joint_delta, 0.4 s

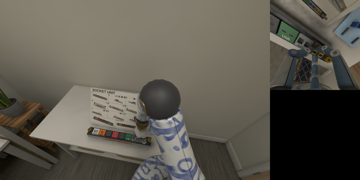R joints -46 30 -15 134 24 19 96, 334 175 71, -1 0 -100, 8 -100 0, 12, tips 0 -13 145, 11 7 146, -14 8 146. Torso joints 582. Base. Camera 22 165 812, 72 12 -69, 16 -99 0

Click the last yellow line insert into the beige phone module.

R511516513498510485491488t500515492i480488486m521488487 B500500500
